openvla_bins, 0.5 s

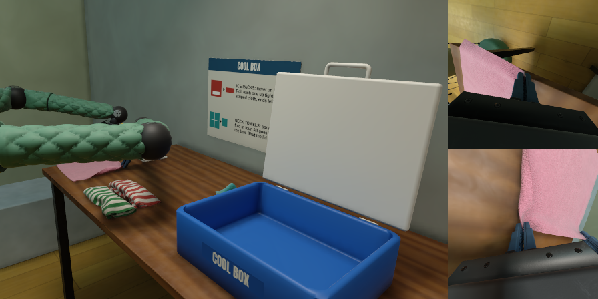R -462 68 1558, -50 81 32, -82 -56 15, 4. L -617 14 1725, -35 94 -4, 66 28 70, 3. Camera 525, 3 -96 -27

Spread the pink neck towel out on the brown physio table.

128 128 128 128 128 128 14 128 128 128 128 128 128 5
